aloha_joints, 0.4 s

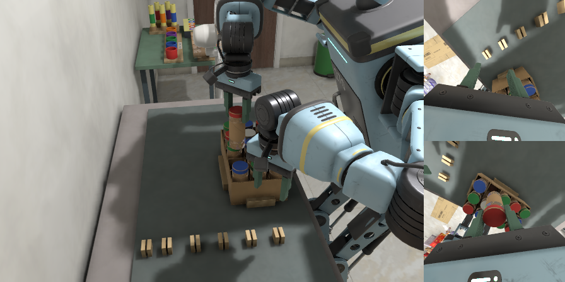R joints 134 -3 -102 85 115 -80 34, 418 97 258, 0 0 -100, 76 -65 0, 43. L joints 110 71 -87 134 -90 91 -67, 354 301 182, 0 0 -100, 77 -64 0, 58. Torso joints 449. Base. Camera 475 909 752, 1 -81 -58, -100 1 -3
[1.919, 1.247, -1.526, 2.334, -1.565, 1.591, -1.176, 0.53, 2.343, -0.060, -1.781, 1.477, 1.999, -1.394, 0.589, 0.39, 0.449, 0.000, 0.000, 0.000]

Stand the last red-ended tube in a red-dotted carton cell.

[1.918, 1.248, -1.527, 2.334, -1.565, 1.590, -1.177, 0.53, 2.276, -0.088, -1.833, 1.487, 1.938, -1.323, 0.618, 0.35, 0.449, 0.000, 0.000, 0.000]
